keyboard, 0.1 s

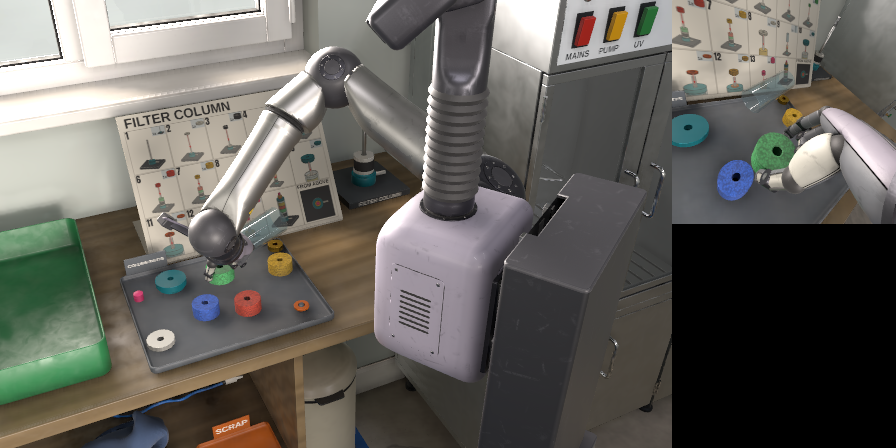R -204 708 995, -36 90 23, 55 0 84, 27, tips 13 11 104, 12 64 105, 5 37 55, -8 34 49. Base. Camera 811, 0 53 85, 100 1 0

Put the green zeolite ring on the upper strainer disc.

> d8 r11 w18 x15 thumb -1 -1 1 middle 0 1 -2
